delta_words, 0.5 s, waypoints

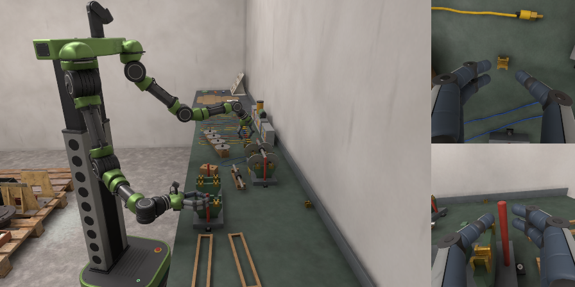R -53 610 1016, 100 -1 1, 1 -1 -100, 24, tips 0 -21 145, 12 20 147, -12 20 147. L 189 660 1907, 0 99 12, 100 0 2, 34, tips 0 26 146, 12 -25 147, -12 -25 147. Base. Camera 1600, -1 35 94, 100 2 0

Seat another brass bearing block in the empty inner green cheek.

R left 34 near 1 tipaway 0 open 1t500499500i500500500m500501500 L left 1 down 41 near 1 tipaway 0 open 1t500500500i500500500m500500500 B500500500
